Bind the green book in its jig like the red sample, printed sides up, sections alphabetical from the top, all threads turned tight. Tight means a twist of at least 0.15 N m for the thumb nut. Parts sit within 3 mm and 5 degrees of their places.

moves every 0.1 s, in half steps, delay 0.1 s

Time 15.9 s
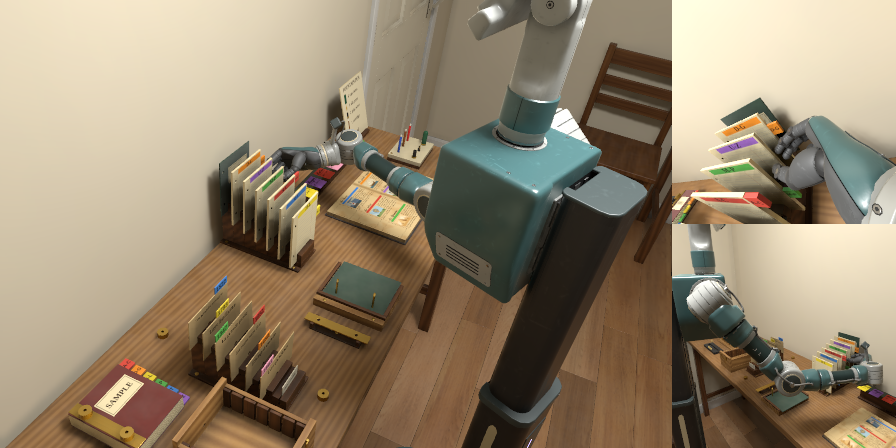C537 R479698560448534422416495554013t515533625i524561625m506561626r490540566l479539560e576681521

R495498483t500505500i500495500
R498498490t500505500i500493500m500494500
Rt500505500i500493500m500494500
Rt500502499i499498499m500498499
Rt500508497i499497498m500497497r500500499l500500499
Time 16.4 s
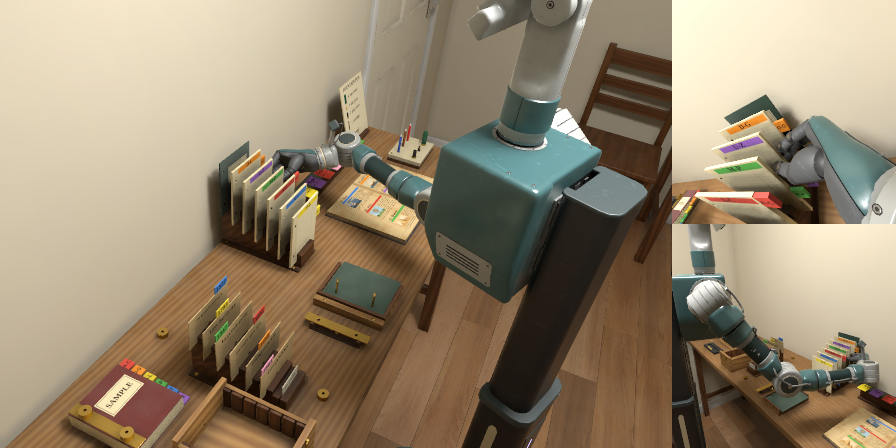C537 R477698557448534422416495554002t515537625i524555627m506555627r490540566l479539560e576682519

Rt501514495i498496497m500495496r500500497l501500497
Rt501516494i499494497m499493496
Rr500500497l501500497
R502498499i499493497m499492496r500500497
R504494505r500500497l500500498
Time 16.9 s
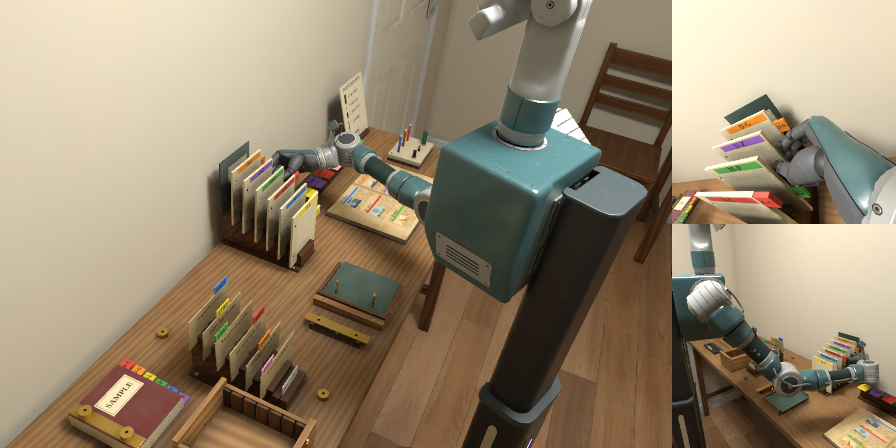C537 R477698557448534422416495554000t515540624i524555625m506555625r490540563l479539556e576682518

R508490514r500500497l500500498
R512484523
R511472526499496498500i498493498r500501497l500501498
R509454525498486495500
R505432517497480493500
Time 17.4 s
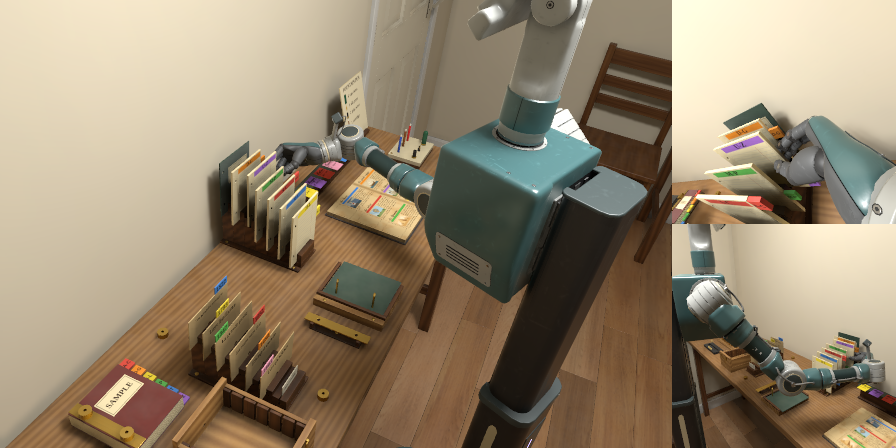C537 R480694562449534421415496552000t515539624i524555625m506555625r491540558l479540553e576680522

R502410510498482495500t502514495r499501498l500501498
R501394502
R499382498499496498500
R506388493498498496500m500493497r500502499l500501499
R514402487496500491500
